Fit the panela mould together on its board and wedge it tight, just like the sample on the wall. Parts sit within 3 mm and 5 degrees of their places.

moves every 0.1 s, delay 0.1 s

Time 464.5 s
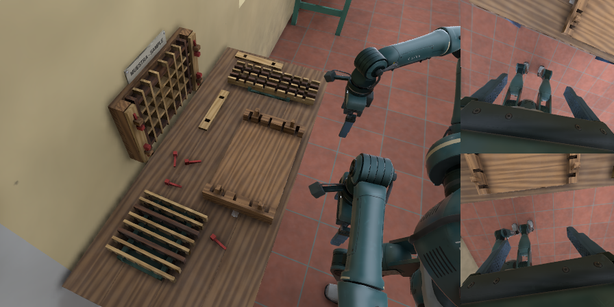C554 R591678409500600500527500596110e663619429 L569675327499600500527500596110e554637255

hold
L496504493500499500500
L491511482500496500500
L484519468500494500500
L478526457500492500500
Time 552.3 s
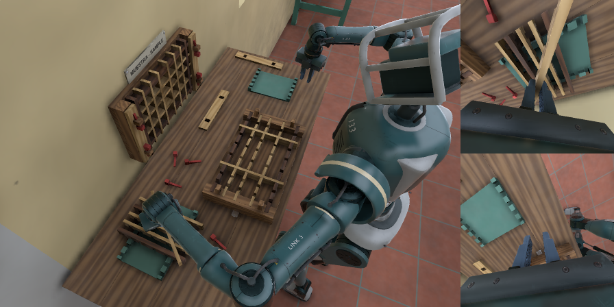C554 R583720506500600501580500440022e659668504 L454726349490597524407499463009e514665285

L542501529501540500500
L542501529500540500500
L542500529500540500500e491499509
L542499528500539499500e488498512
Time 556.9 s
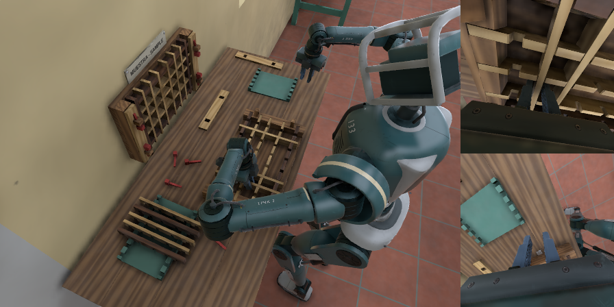C554 R583720506500600501580500440022e659668504 L523750394523597490539500592018e495678328

L488458494500489500500e500478482
L478459487500477500506e504479469
L468472482500467500500e508484461
L463488480500463499500e511491460
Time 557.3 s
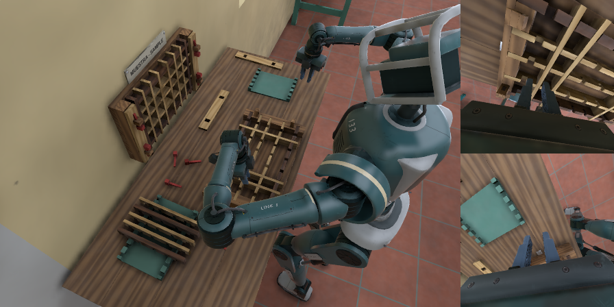C554 R583720506500600501580500440022e659668504 L517734391524597496517499598023e496670321

L460497479500461499500
L460499478500460500500
L460499477499460500500
L459499478499460500500
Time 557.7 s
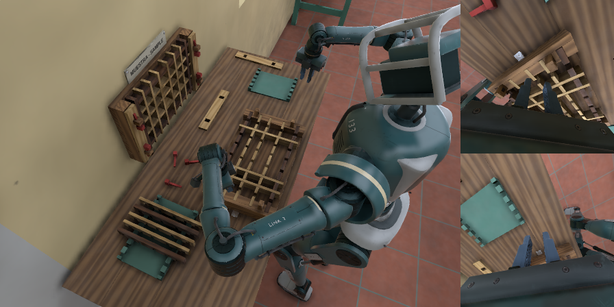C554 R583720506500600501580500440022e659668504 L501732382523597510462499592024e501668305

L458499478500460500500
L458499478500460501500
L459498478500461501500
L459499477500461500500
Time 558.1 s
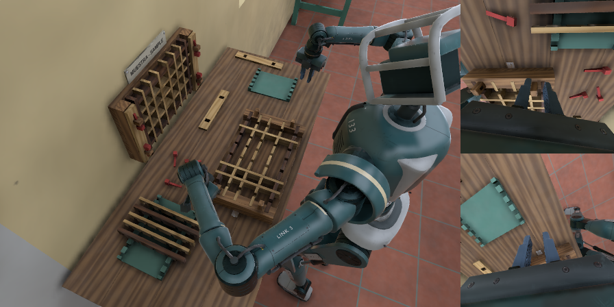C554 R583720506500600501580500440022e659668504 L483731373514597522417500556024e507667295

L458499477500461500500
L457499476500460500500
L458498476500460500500
L458499475500460500500
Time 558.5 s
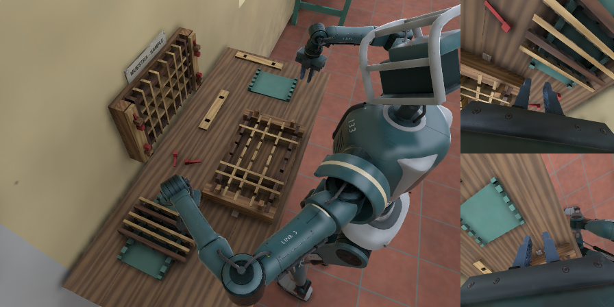C554 R583720506500600501580500440022e659668504 L466731363501596526400500503024e510666290

L458499475499460501500
L458499475499460501500e497497502
L458499476500461500500e495497506
L457500475500461500500
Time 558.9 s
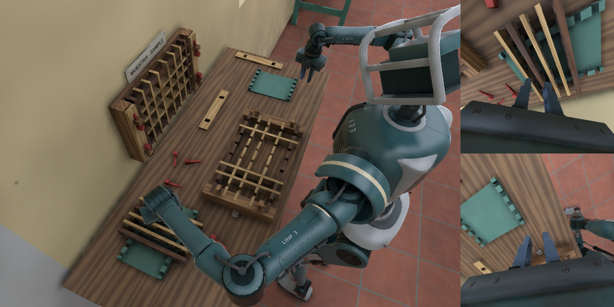C554 R583720506500600501580500440022e659668504 L448730353486597522415500447024e510666289

L458509476500462500500
L460517479499465501500
L469526487499475501500
L480529495500487501500
